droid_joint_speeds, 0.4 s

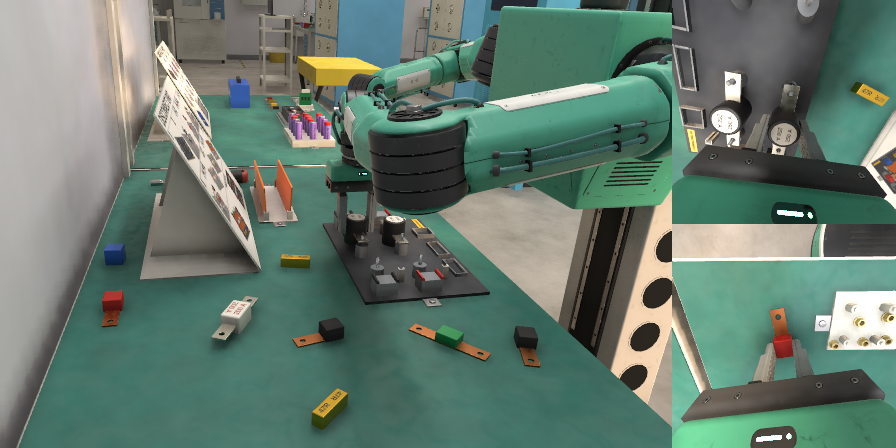R joints 109 108 -125 135 -106 83 20, 297 -470 822, -1 0 -100, -16 99 1, 25. L joints 82 9 -94 108 80 -88 10, 423 -77 845, 0 0 -100, 100 0 0, 41. Torso joints 571. Base. Camera 693 830 1229, -23 -90 -38, -97 23 4

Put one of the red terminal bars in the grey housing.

[0.00, 0.00, 0.00, 0.00, 0.00, 0.00, 0.00, 1.00, -0.02, 0.00, -0.02, -0.01, -0.03, 0.02, 0.00, 0.72, 0.000, 0.000, 0.000, 0.000]
